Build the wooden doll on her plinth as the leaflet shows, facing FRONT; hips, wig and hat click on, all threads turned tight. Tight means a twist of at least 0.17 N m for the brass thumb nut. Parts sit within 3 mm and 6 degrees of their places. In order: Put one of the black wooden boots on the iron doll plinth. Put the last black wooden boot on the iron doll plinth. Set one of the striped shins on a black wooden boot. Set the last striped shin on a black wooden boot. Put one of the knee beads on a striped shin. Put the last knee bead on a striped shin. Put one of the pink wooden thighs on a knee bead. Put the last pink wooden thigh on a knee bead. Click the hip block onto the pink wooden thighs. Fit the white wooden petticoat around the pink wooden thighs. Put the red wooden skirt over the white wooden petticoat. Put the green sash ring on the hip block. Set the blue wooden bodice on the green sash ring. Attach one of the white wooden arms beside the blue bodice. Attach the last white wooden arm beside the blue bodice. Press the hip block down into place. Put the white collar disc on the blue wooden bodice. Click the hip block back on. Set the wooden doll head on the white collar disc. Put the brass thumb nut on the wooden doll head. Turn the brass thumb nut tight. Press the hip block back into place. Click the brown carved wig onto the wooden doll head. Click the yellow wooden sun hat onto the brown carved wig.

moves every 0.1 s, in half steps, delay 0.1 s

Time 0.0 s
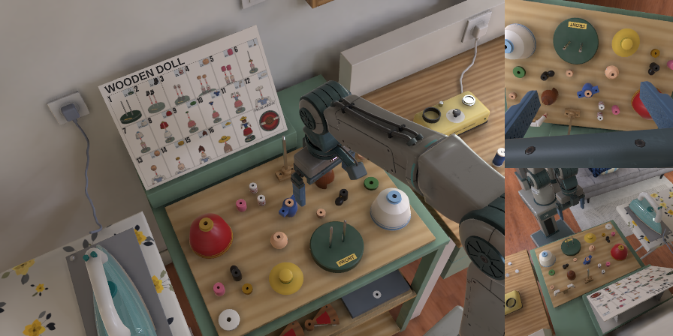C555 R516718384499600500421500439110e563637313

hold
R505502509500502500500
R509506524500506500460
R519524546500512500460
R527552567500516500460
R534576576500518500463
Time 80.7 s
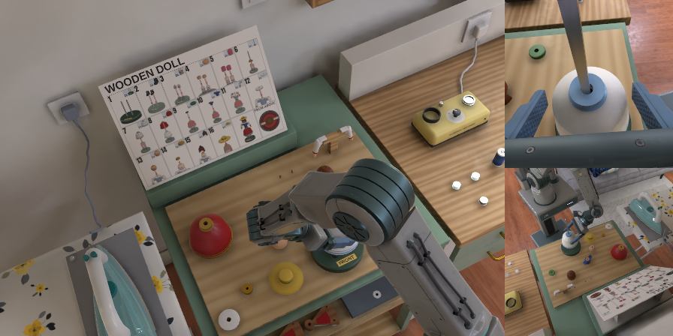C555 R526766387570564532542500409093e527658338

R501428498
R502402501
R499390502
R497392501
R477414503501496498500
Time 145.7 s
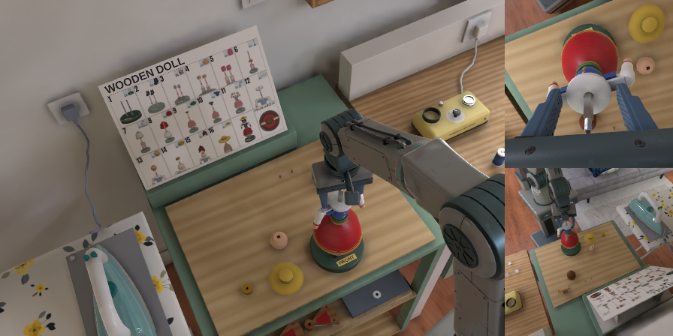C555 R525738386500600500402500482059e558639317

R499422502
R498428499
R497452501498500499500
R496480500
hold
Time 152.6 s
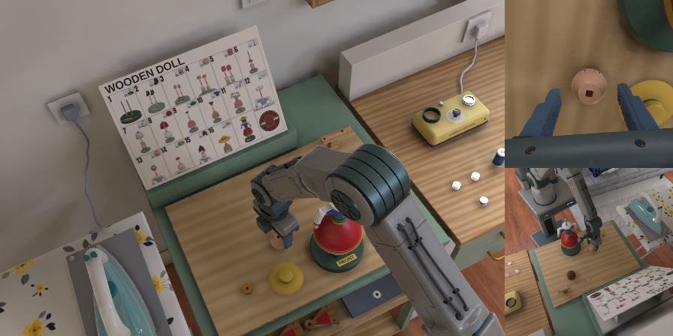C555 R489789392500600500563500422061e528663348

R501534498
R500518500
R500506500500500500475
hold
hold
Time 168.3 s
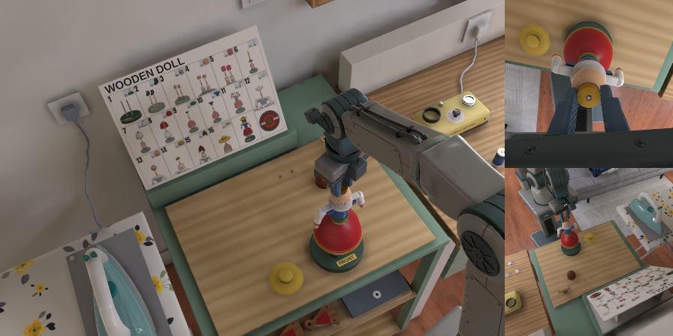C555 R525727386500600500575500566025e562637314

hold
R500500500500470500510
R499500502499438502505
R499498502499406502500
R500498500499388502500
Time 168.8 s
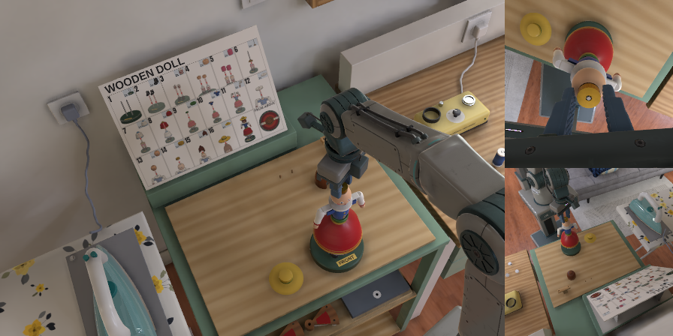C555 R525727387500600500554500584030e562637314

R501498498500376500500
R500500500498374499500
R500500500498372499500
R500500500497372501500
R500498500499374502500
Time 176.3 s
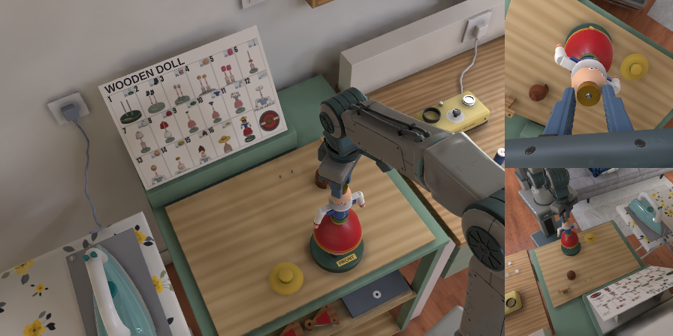C555 R525727387500600500458500409029e564637315

R500500500500374500500
R500500500500374500500
R500500500499372502500
R500500500497374501500
R500500500498374499500
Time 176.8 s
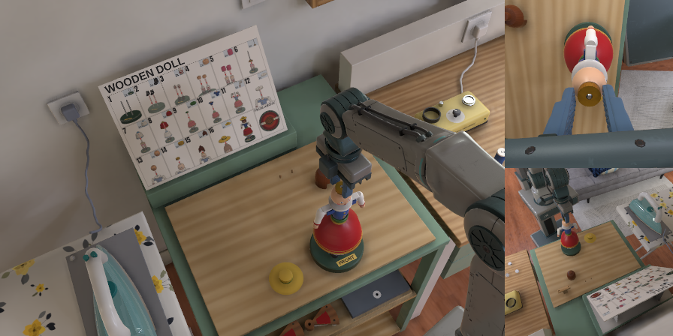C555 R525727387500600500562500421029e565637315

R500500500500374500500
R500500500499376502497
R502500501499392502496
R500500500499420502500
R500500500500480500497
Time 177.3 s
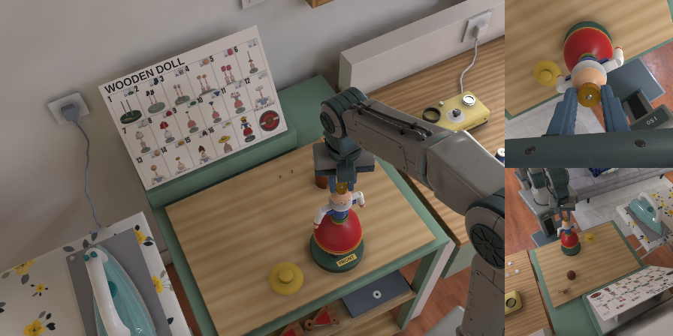C555 R525727387500600500599500511025e565637316

R500498500500542500500
R500500500501590498500
R500500500501614498496
R500500500503624499509
R500500500501626498500
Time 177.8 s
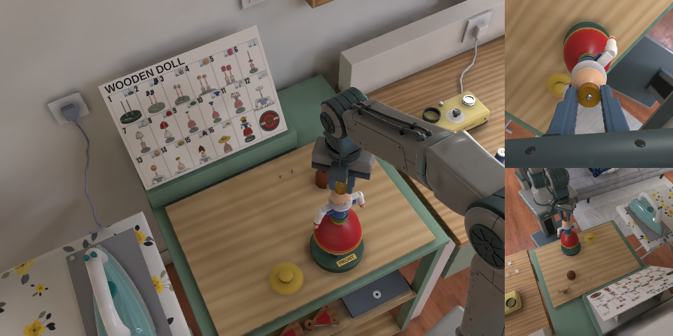C555 R525727387500600500591500458024e565637316

R498500499501626498500
R498500499500626500500
R498500499502626501500
R499500502502626501500
R499500502501628498500
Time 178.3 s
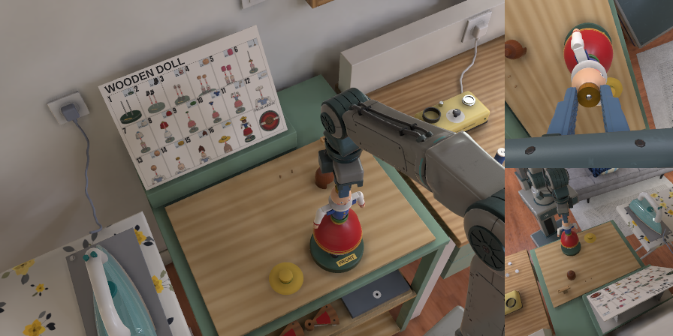C555 R525727386500600500504500400025e565637315

R499500502501628498500
R499500502501626498500
R499498502502626501500
R499498502502626501500
R500500500503626499500
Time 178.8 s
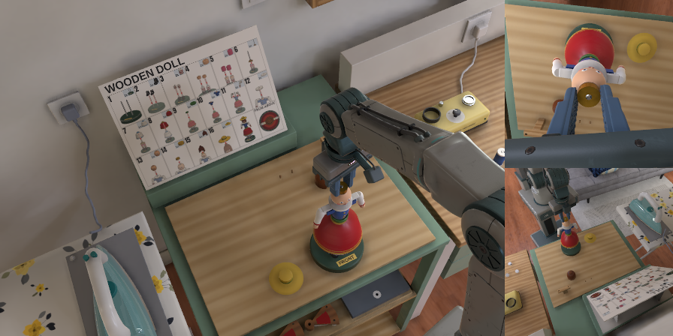C555 R525727387500600500413500451025e564637315

R500500500501626498500
R500500500500628500500
R500500500500628500500
R500500500503626499500
R498500499503626499500
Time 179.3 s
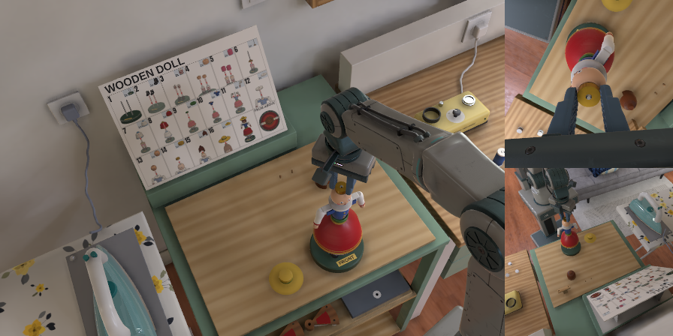C555 R525727387500600499417500556024e563637315

R498500499503626499500
R500500500500626500500
R499500502500626500500
R499500502502626501500
R499500502503624499500
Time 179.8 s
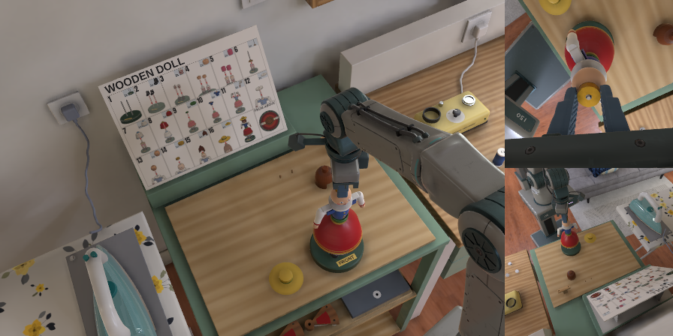C555 R525727387500600499511501599024e563637315

R499500502503608499500
R499500502500584500500
R500500500500548500500
R500500500500520500500
hold
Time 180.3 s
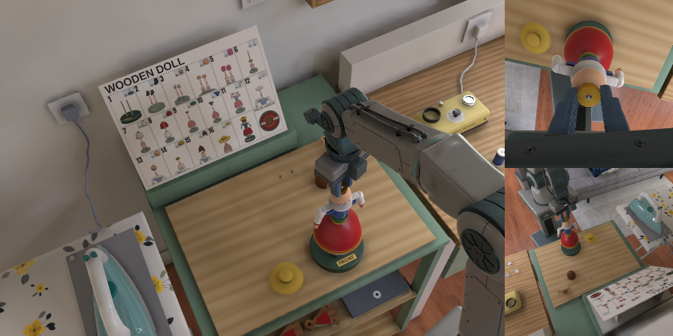C555 R525727387500600499574500568024e562637314

hold
R499500502500470500510
R499500502500438500505
R500500500500406500500
R501500498499386502500
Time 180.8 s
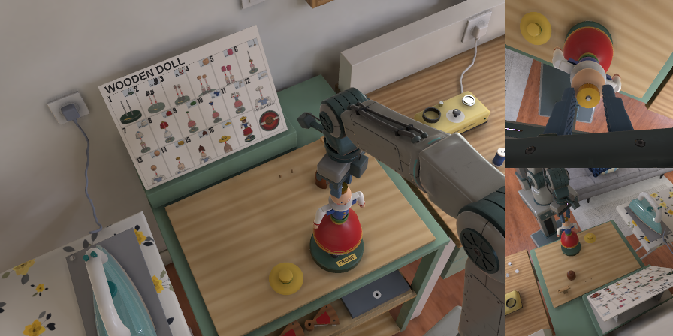C555 R525727387500600500554500584029e562637314

R500500500499376502500
R500500500499374502500
R498500499498374499500
R500500500498374499500
R500500500497372501500
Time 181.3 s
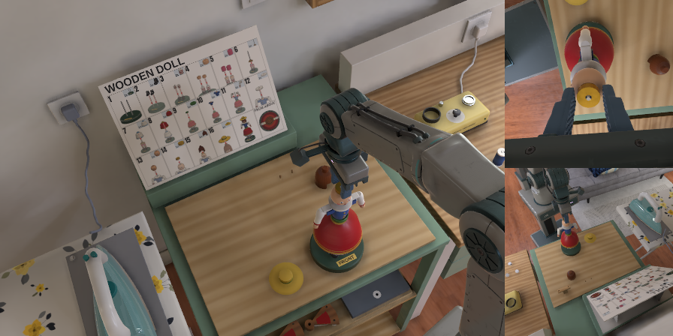C555 R525727387500600500461500592029e563637314

R502500501499374502500
R500498500499374502500
R500500500499374502500
R500500500498372499500
R500500500500374500500
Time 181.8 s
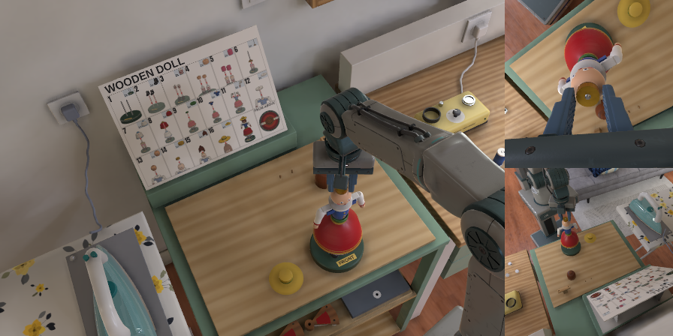C555 R524727387500600500400500496029e564637315

R500500500499374502500
R500500500499374502500
R502500501498374499500
R500500500500374500500
R500500500499374502500
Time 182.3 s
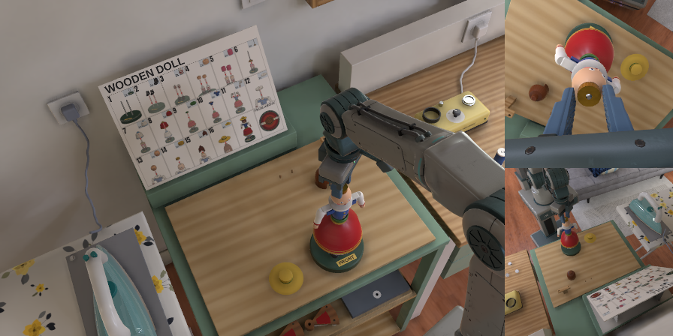C555 R525727387500600500458500409029e564637315

R500500500499372502500
R500500500500372500500
R500500500500374500500
R500500500497374501500
R500498500497374501500
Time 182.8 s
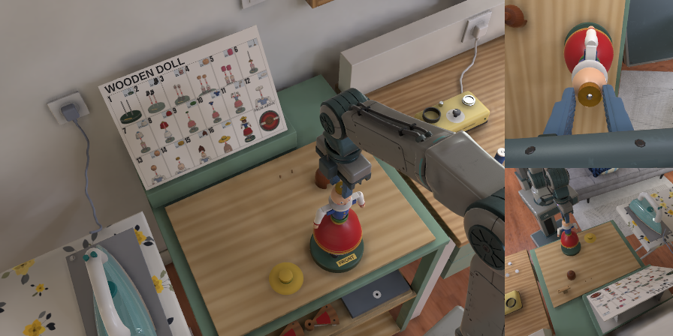C555 R525727387500600500562500421029e565637315

R500500500499374502500
R500500500499376502497
R500500500500392500496
R500500500500420500500e495500496
R500500500502480501497
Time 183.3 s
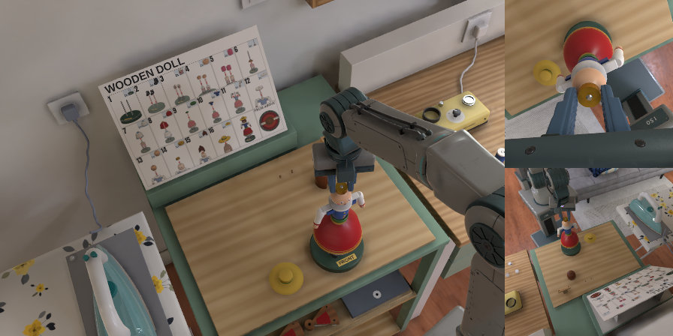C555 R525727387501600500599499511026e565637316

R498500499500540500500
R500500500500590500500
R500498500500614500496
R500498500503624499509
R500498500501626498500
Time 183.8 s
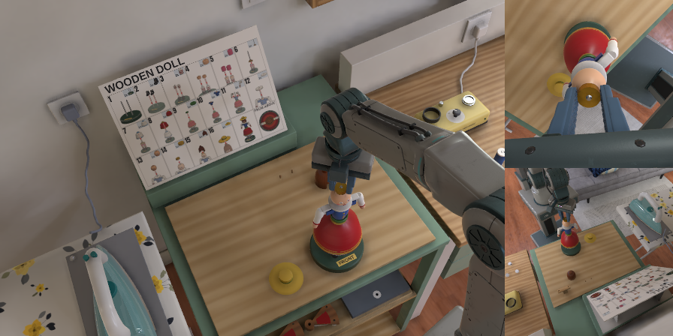C555 R525727387500600500591500459024e564637315

R500498500501628498500
R500500500500628500500
R500500500501626498500
R500500500501626498500
R500500500501626498500
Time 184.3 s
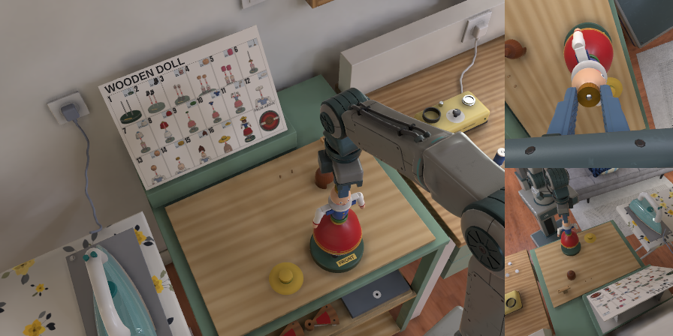C555 R525727387500600500504500400024e564637315

R500500500503626499500
R500500500503626499500
R500500500500626500500
R500500500500628500500
R500500500500628500500
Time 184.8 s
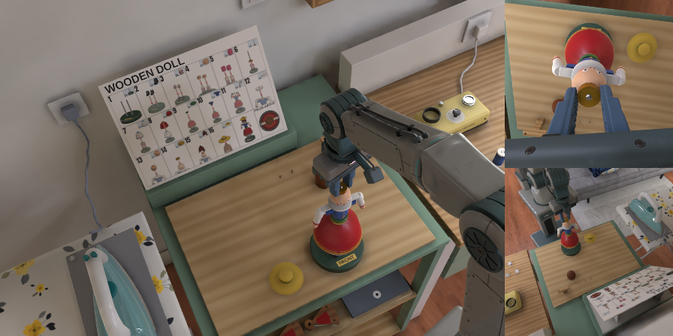C555 R525727387500600500413500450024e563637315

R500500500501626498500
R500500500501626498500
R500500500503626499500
R500500500503626499500
R500500500503626499500
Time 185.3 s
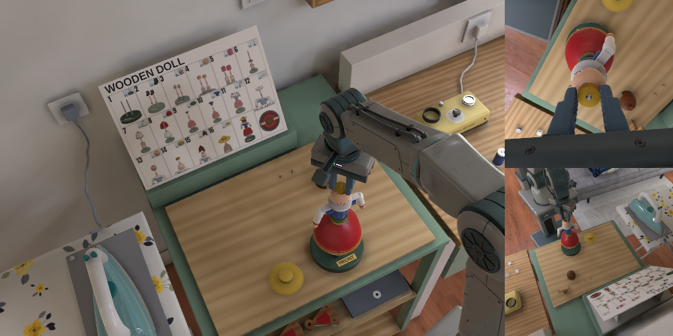C555 R524727387500600500416500555024e563638315

R502500501500628500500
R500500500500628500500
R500500500501626498500
R500500500501626498500
R500500500503624499500
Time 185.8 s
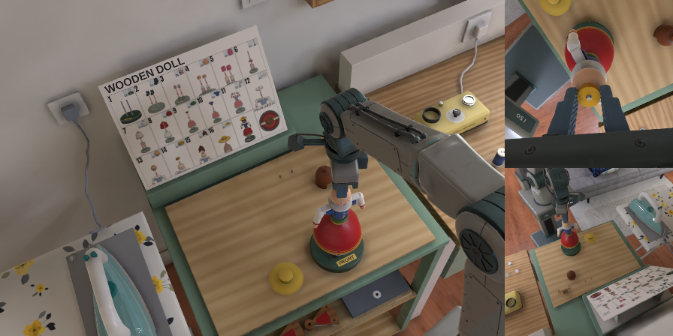C555 R524727387500600499500501600024e562638314

R500500500503608499500
R500498500503584499500
R500498500500548500500
hold
hold
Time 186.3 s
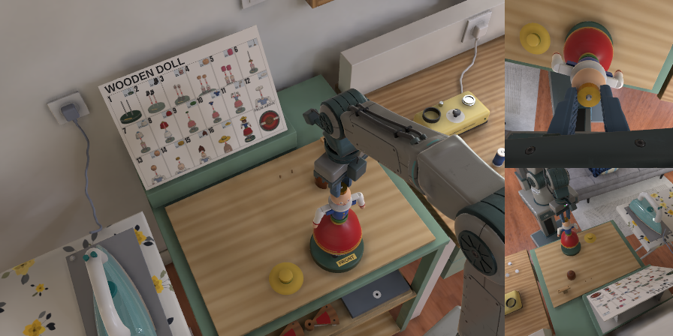C555 R524727387500600500573500568024e562638314

R500500500500500500500
hold
R500500500500484500510
R500500500500456500505
R500500500500424500500
R502500501499398502500
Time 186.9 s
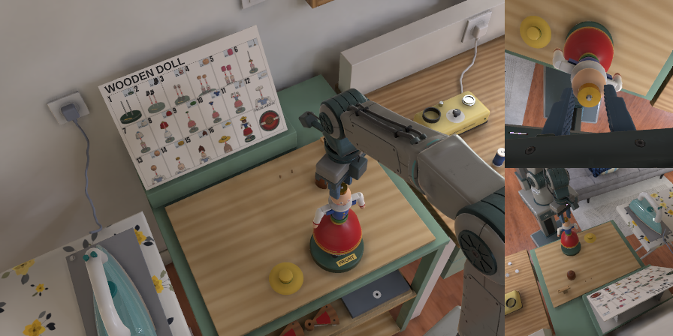C555 R524727387500600500559500580029e562638314

R500500500499382502500
R500500500497374501500
R500500500498374499500
R500500500500374500500
R500500500499374502500
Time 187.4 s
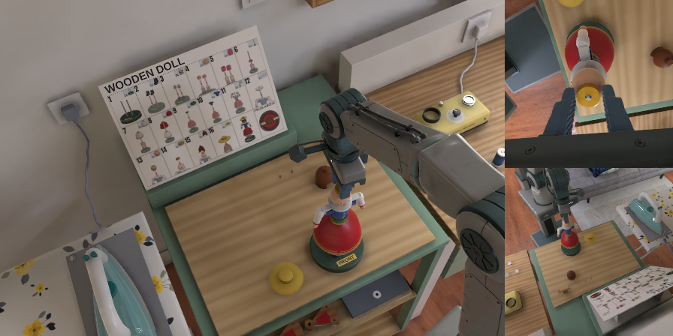C555 R524727387500600500461501592029e562638314

R501500498499374502500
R500500500497374501500
R500500500498374499500
R500500500500374500500
R500500500499374502500
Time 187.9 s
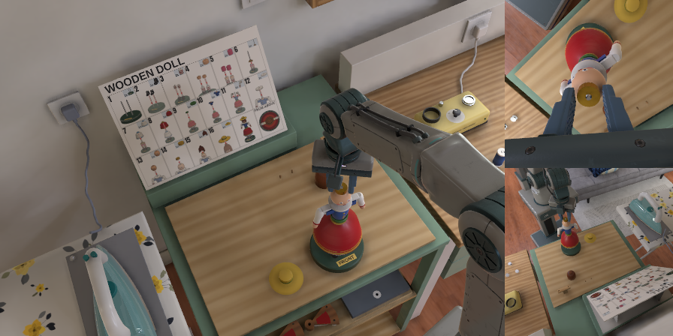C555 R525727387500600500400500508029e563638315

R502500501499374502500
R500500500497374501500
R500500500500374500500
R500500500500374500500
R500500500500374500500
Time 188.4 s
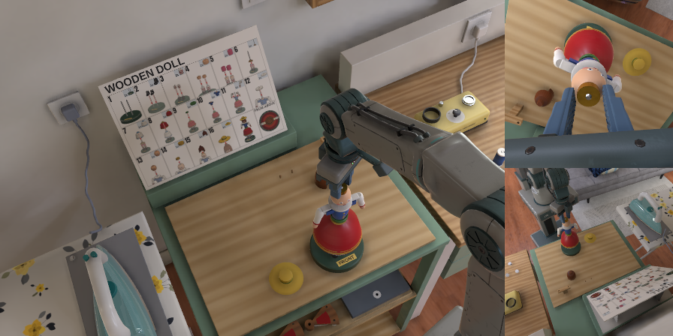C555 R524727387500600500448500415029e564637315

R500500500497374501500
R500500500497374501500
R502500501499374502500
R500500500499372502500
R500500500499374502500
